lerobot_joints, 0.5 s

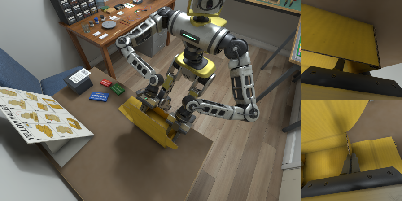R joints 76 12 -95 97 -143 79 86, 502 31 32, 62 7 -79, 11 -99 0, 3. L joints 32 45 -42 117 25 -83 55, 495 230 29, 61 6 -79, -12 99 -1, 33. Torso joints 353. Base. Camera 724 315 691, -41 -39 -83, -70 72 1
{"right_j1.pos": 76.0, "right_j2.pos": 12.3, "right_j3.pos": -95.4, "right_j4.pos": 96.9, "right_j5.pos": -143.1, "right_j6.pos": 78.8, "right_j7.pos": 86.1, "right_grip.pos": 2, "left_j1.pos": 31.8, "left_j2.pos": 45.3, "left_j3.pos": -42.2, "left_j4.pos": 117.4, "left_j5.pos": 25.2, "left_j6.pos": -83.1, "left_j7.pos": 55.4, "left_grip.pos": 30, "t1.pos": 353.1, "forward.pos": 0.0, "left.pos": 0.0, "turn_left.pos": 0.0}

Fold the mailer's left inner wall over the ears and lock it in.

{"right_j1.pos": 75.7, "right_j2.pos": 12.5, "right_j3.pos": -95.5, "right_j4.pos": 96.8, "right_j5.pos": -143.1, "right_j6.pos": 78.0, "right_j7.pos": 85.7, "right_grip.pos": 0, "left_j1.pos": 33.2, "left_j2.pos": 45.7, "left_j3.pos": -43.7, "left_j4.pos": 117.4, "left_j5.pos": 23.1, "left_j6.pos": -86.6, "left_j7.pos": 53.6, "left_grip.pos": 10, "t1.pos": 352.8, "forward.pos": 0.0, "left.pos": 0.1, "turn_left.pos": 0.0}
